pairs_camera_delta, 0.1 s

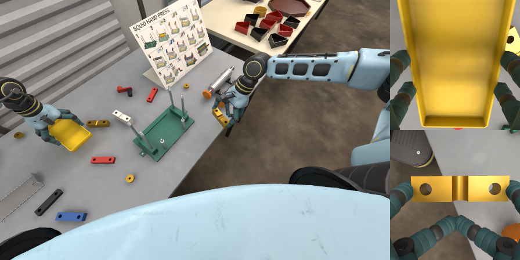R 126 -59 609, -27 60 76, -52 -75 41, 83, tips 19 -45 131, 19 55 131, -19 5 125, -19 -5 125. L -500 1 576, 0 47 88, 55 -74 40, 83, tips 19 50 132, 19 -49 132, -19 -49 132, -19 50 132. Base. Camera 602, 0 -47 -88

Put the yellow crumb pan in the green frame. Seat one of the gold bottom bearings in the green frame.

R: position x=+2 y=-2 z=-1 rotation rx=+0.3 ry=-0.6 rz=-0.6 grip=-15 thumb thumb_x=+0 thumb_y=+31 thumb_z=-6 index index_x=+0 index_y=-51 index_z=-8 middle middle_x=+0 middle_y=-16 middle_z=-11 ring ring_x=+0 ring_y=+16 ring_z=-11 | L: position x=+1 y=+0 z=+0 rotation rx=+0.0 ry=+0.2 rz=-0.1 grip=-15 thumb thumb_x=+0 thumb_y=-27 thumb_z=-2 index index_x=+0 index_y=+44 index_z=-7 middle middle_x=+0 middle_y=+44 middle_z=-7 ring ring_x=+0 ring_y=-44 ring_z=-7 | base forward=+0 left=+0 turn_left=+0.0
